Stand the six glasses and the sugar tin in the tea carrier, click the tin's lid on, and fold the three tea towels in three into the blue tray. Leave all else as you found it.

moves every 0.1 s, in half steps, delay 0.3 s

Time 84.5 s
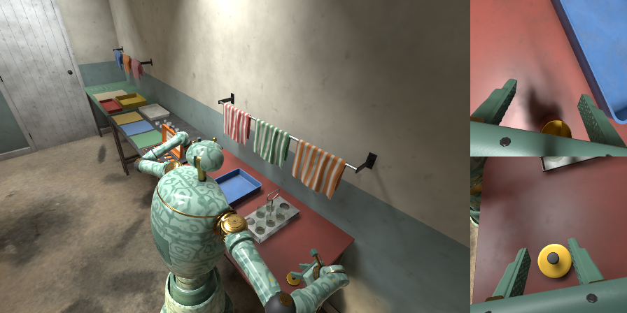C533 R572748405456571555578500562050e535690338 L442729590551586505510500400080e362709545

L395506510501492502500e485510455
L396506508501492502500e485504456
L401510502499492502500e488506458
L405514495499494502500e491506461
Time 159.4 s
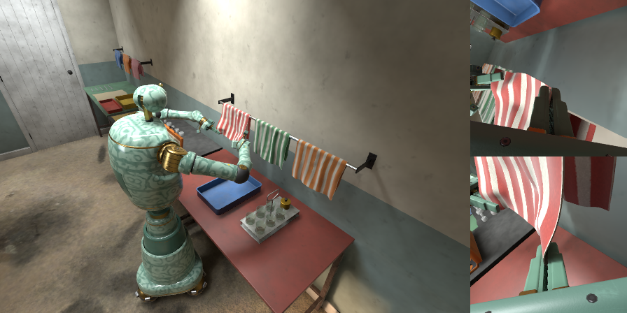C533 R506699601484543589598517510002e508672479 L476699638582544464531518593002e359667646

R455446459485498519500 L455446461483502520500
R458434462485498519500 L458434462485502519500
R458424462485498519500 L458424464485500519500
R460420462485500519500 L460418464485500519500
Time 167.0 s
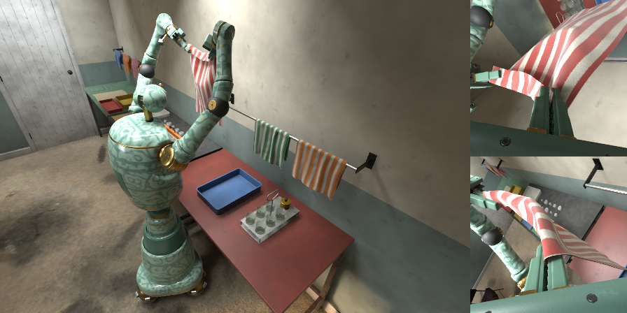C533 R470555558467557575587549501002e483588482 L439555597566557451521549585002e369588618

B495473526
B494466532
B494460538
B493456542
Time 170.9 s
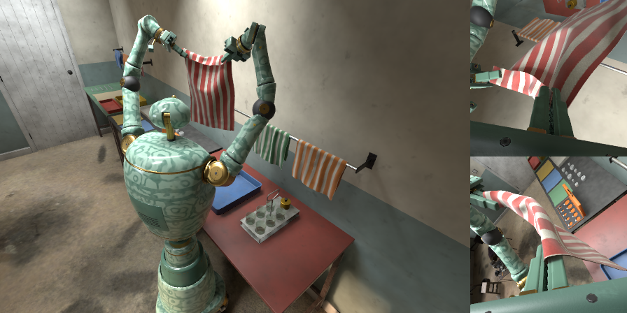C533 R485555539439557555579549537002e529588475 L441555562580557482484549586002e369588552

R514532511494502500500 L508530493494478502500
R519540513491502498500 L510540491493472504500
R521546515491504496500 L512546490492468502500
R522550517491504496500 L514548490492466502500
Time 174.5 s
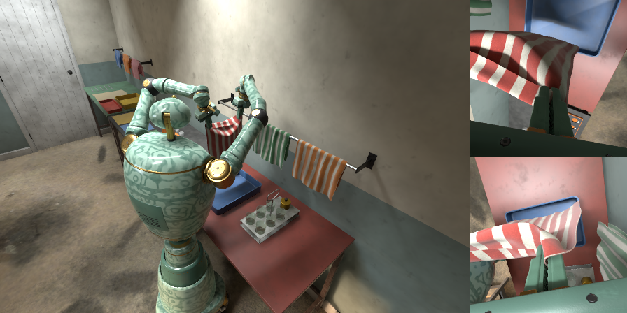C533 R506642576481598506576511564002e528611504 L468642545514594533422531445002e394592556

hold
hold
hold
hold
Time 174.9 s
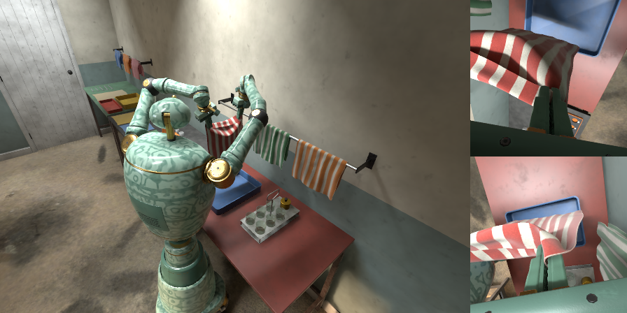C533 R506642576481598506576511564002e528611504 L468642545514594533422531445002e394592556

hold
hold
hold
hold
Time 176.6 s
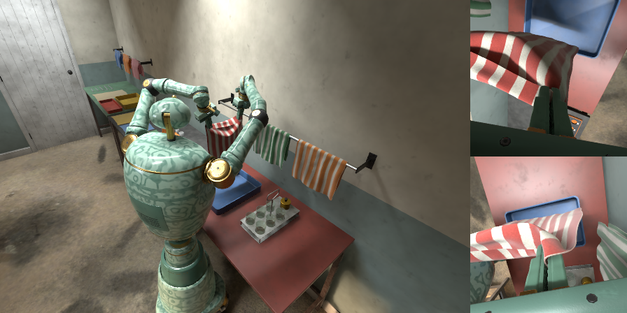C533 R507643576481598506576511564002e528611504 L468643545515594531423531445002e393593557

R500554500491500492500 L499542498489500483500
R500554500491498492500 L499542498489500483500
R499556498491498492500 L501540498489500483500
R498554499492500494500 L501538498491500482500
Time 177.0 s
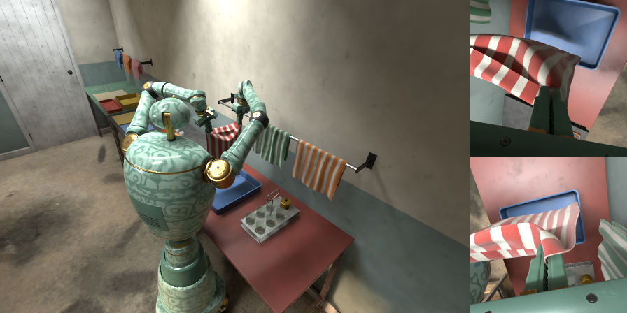C533 R506652576486599501577510563002e529615506 L468650545524594526426535442002e390600564

R498548499494500493500 L499536498492500486500
R499538498494500493500 L498530499492500488500
R499526498 L499520498493500492500
R500516500498500499500 L499512498496500495500
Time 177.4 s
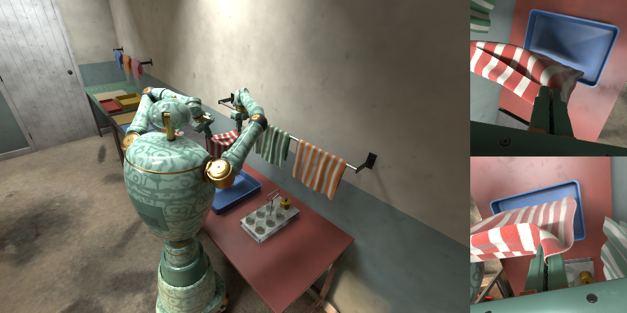C533 R506664576491599495577511563002e528619509 L469659545536591519431539439002e386609571

R502508499 L499506498
hold
hold
hold
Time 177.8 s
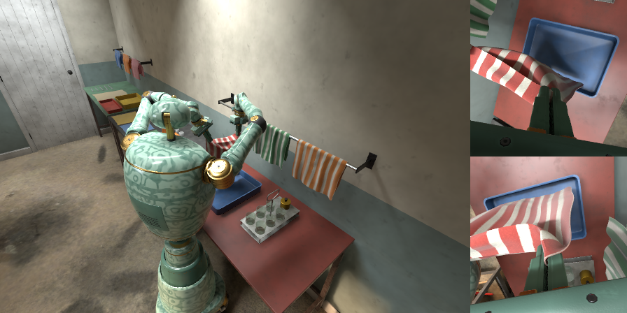C533 R506671576494599492578510562002e527622510 L468663545542590514434541437002e383615574

hold
hold
hold
hold
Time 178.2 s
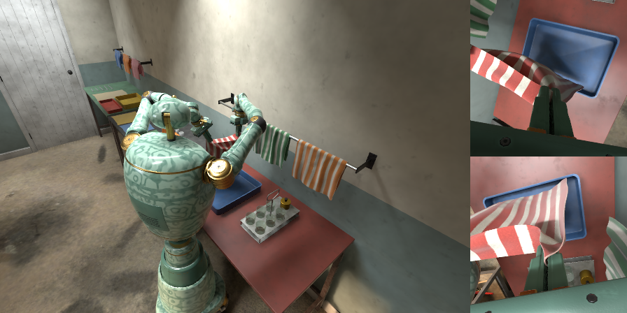C533 R506671576494599491578510562002e527622510 L468664545542590514434541437002e383615574

hold
hold
hold
hold
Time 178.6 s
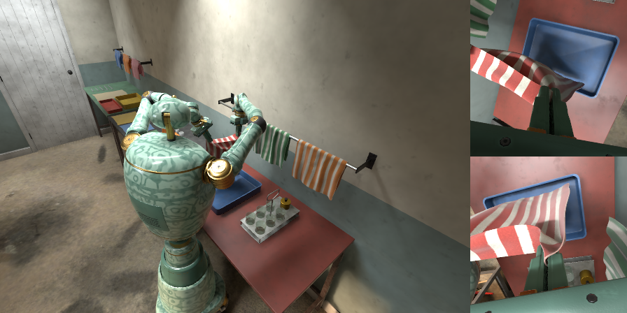C533 R506671576494599491578510562002e527622510 L468664545542590514434541437002e383615574

hold
hold
hold
hold
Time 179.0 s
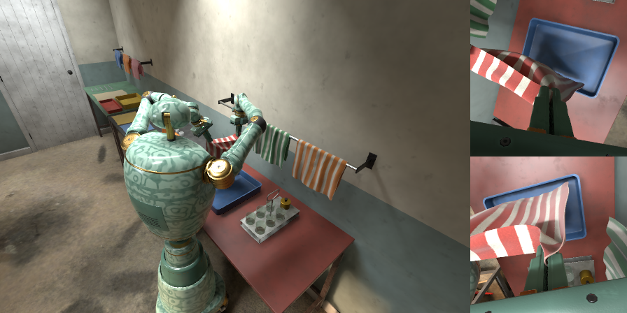C533 R506671576494599491578510562002e527622510 L468664545542590514434541437002e383615574

hold
hold
hold
hold
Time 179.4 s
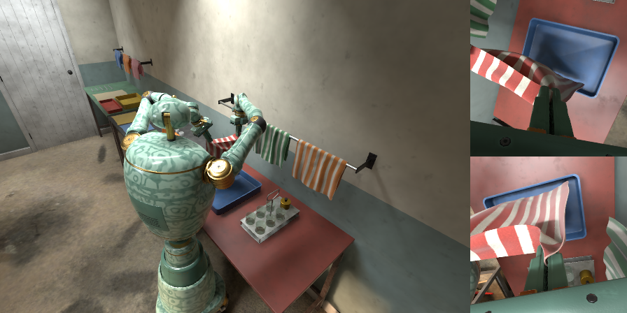C533 R506671576494599491578510562002e527622510 L468664545542590514434541437002e383615574

hold
R501496496499500498500 L503500495498500501500
R505492490 L505500490
R511488482498500501500 L512502484497500503500
R518484476496500501500 L519506478495502506500
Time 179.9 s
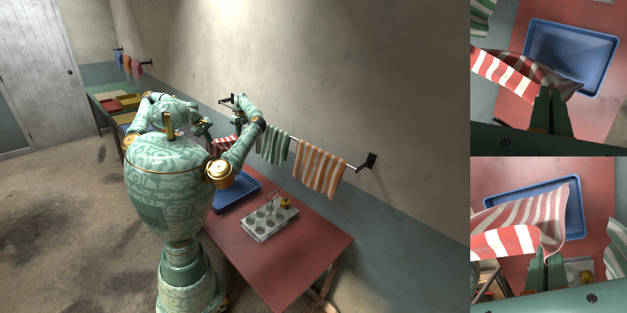C533 R506671576494599491578510562002e527622510 L468664545542590514434541437002e383615574

R525488470496500499500 L523512470493502506500
R526494467496500499500 L524516468493502506500
R525506465494500500500 L525522465495502506500
R525518465494500500500 L525528465497502503500
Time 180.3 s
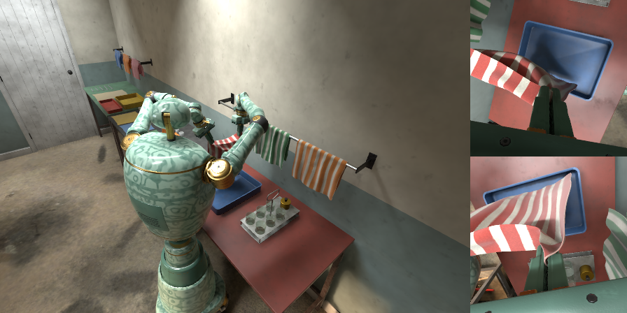C533 R509669572494599490578511562002e530621508 L471665541539591511432537437002e387615574

R526530467494500500500 L526534467497500503500e545506491
R524534468494500500500 L524536468497500503500
R524536468494500500500 L524534468
R526534467496500499500 L524536468498500501500
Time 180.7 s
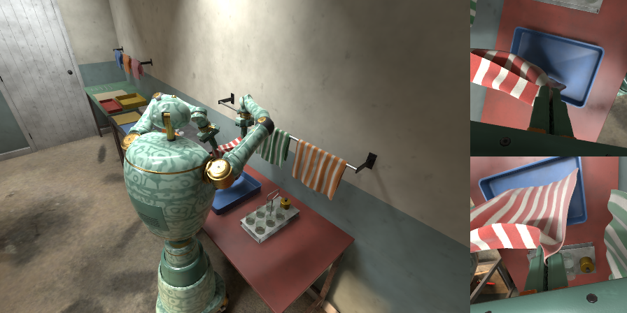C533 R515671565494599486578513561002e535620503 L477670534536593508430532436002e397616573

R525534465496500499500 L524536468499500502500
R523534466494500500500 L526536467499502502500
R524536468494500500500 L526536467497502503500
R524536468494500500500 L524536468
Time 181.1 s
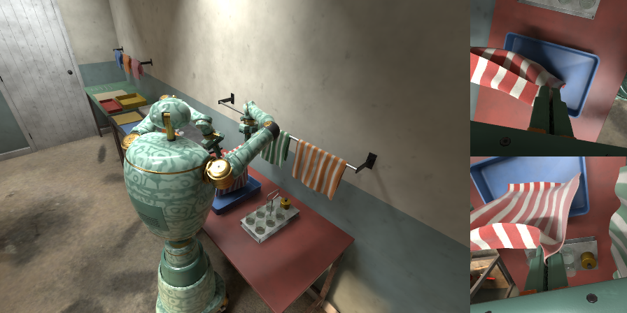C533 R520679559495598482578515561002e542624499 L482678528534594506430530436002e406619571

R524534468494502500500 L524536468498500501500
R524534468 L524536468498500501500
R523530470496500499500 L521530471499500502500
R520526475496500499500 L517526474
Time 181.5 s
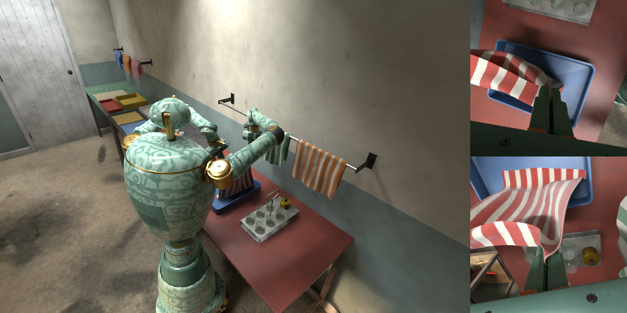C533 R526687552495597477578518560002e547627494 L488686521532595504428528436002e416623568

R511518482496500499500 L512518484498500501500
R507510490 L507512490
R503504495
hold
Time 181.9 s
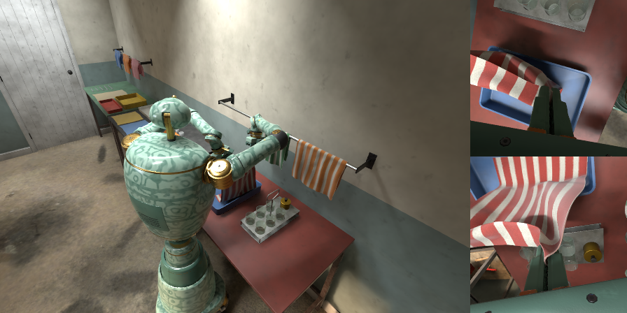C533 R531693546495597474579520559002e551630491 L492693515531595504428526436002e424627564

hold
hold
hold
hold
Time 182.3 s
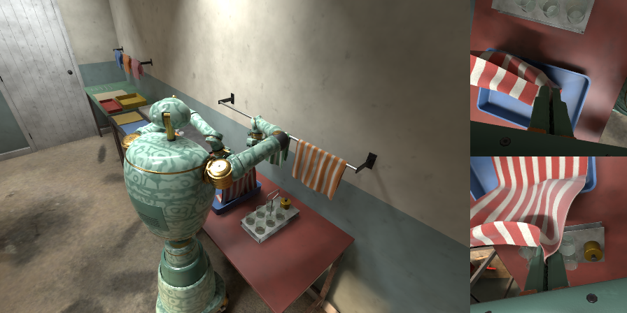C533 R531694545495596474579520559002e551631490 L493694515531595503428526436002e425628563

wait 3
L499500498
hold
R496498501 L498496501
R493494506 L495492504
R487490512 L488486510501502502500
R481484520502500499500 L484478517
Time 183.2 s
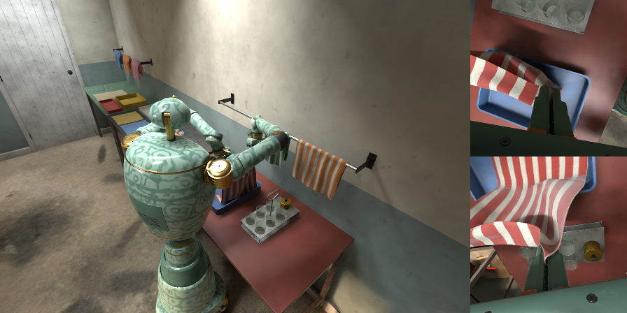C533 R531694545495596474579520559002e551631490 L493694514531595503428526436002e425628563

R475480530 L478470525501504502500
R469476536504500501500 L473462529502504501500
R464472540 L472458531502504501500
R464472542504500501500 L472458531502504501500
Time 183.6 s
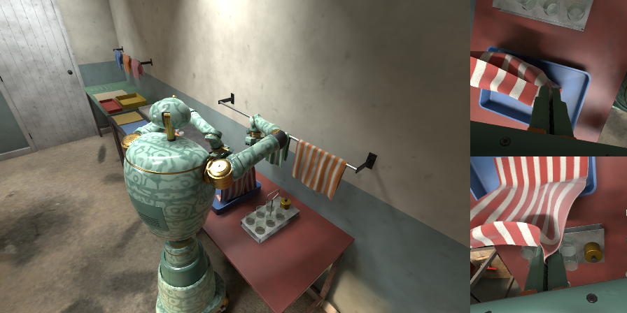C533 R529692548495596474579520559002e549630492 L491691517530595503427525436002e423627565

R466472541 L472458531503506503500
R466472539504498499500 L470460532
R468472539504498501500 L470462534501504502500
R467474537506500500500 L472466533501504502500
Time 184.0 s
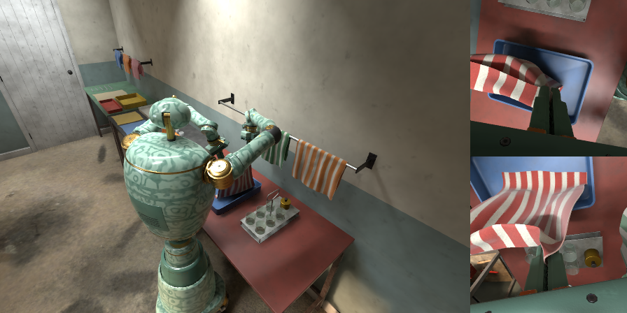C533 R522687556495597476579519559002e543628499 L485683523530595504425526439002e414622568

R471476536506500500500 L474470531503502503500
R472476533506500500500 L474474531503502503500
R474476531506500500500 L474476533
R474476533506500500500 L472476533502502501500
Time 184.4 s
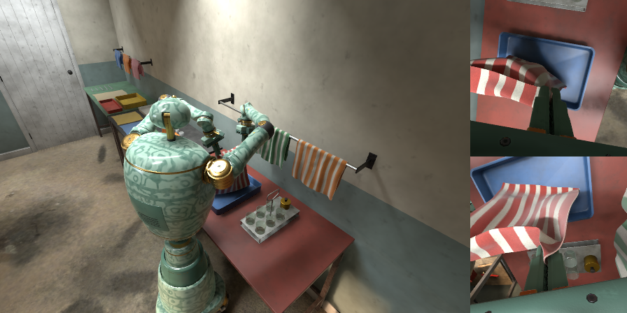C533 R515681565494598479578517560002e536626506 L479675531529596503423526442002e405618571

R475478530505500503500 L473478529502502501500
R478480525505500503500 L478480525502502501500
R485484519 L484486517501502502500
R489490514 L489490512501502502500
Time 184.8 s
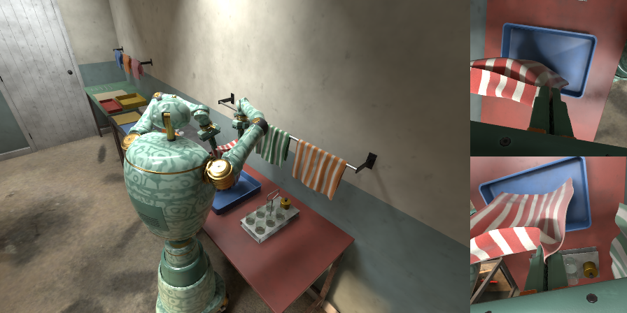C533 R509676572494598483578515561002e529624510 L474670538528596505421526444002e396615572

R493494506502498499500 L493494506
hold
R500498500502500499500
hold
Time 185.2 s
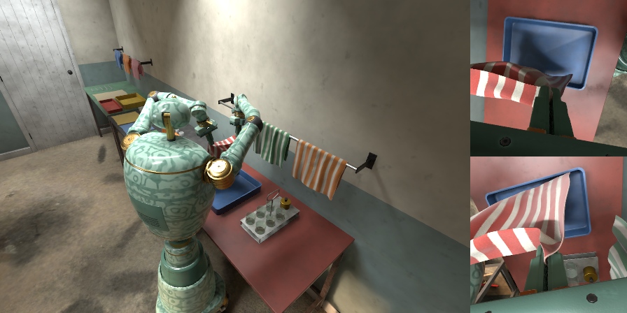C533 R506673576493599485578515561002e523623513 L470666542527596505420526445002e391614573

hold
hold
hold
hold
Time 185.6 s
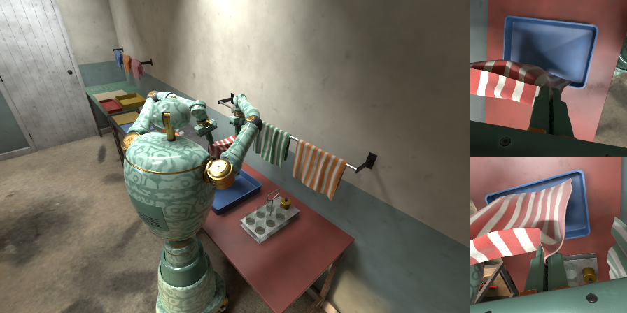C533 R505673577493599486578514561002e523623513 L470666542527596505420526445002e391614573

hold
hold
hold
hold
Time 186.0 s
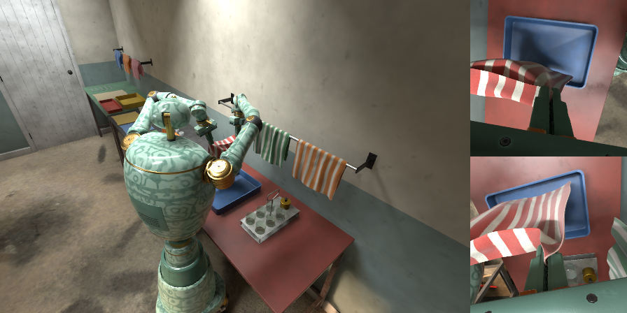C533 R505673577493599486578514561002e523623513 L470666542527596505420526445002e391614573

hold
hold
hold
hold
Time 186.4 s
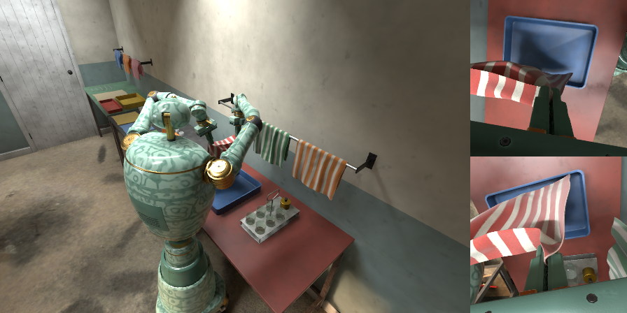C533 R505673577493599486578514561002e523623513 L470666542527596505420526445002e391614573

hold
hold
hold
hold
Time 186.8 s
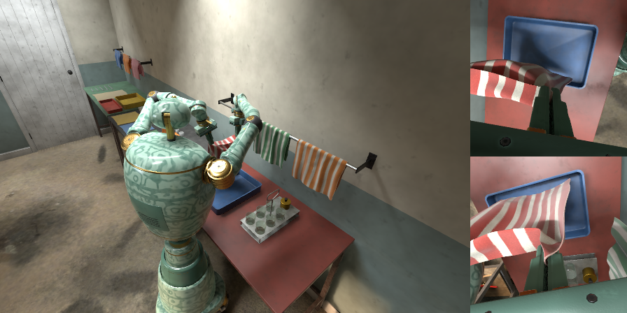C533 R505673577493599486578514561002e523623513 L470666542527596505420526445002e391614573

hold
hold
hold
hold
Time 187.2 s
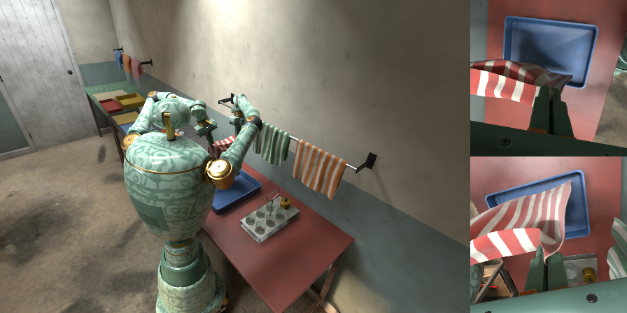C533 R505673577493599486578514561002e523623513 L470666542527596505420526445002e391614573

hold
hold
hold
hold
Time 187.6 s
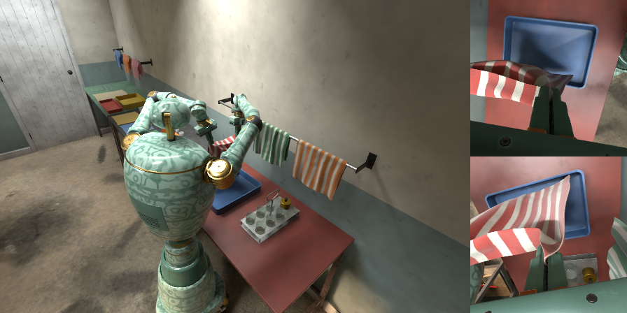C533 R505673577493599486578514561002e523623513 L470666542527596505420526445002e391614573

hold
hold
hold
hold
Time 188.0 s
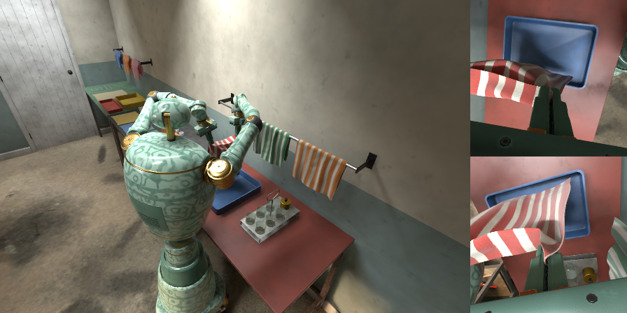C533 R505673577493599486578514561002e523623513 L470666542527596505420526445002e391614573

Le495480491
Le490450474
Le488430460
Le490426451
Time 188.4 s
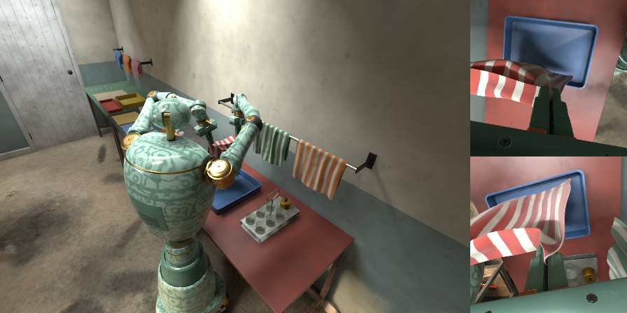C533 R505673577493599486578514561002e523623513 L470666542527596505420526445002e391614573

Le492426444
L498498501e497432440
Le500436435
Le505440432
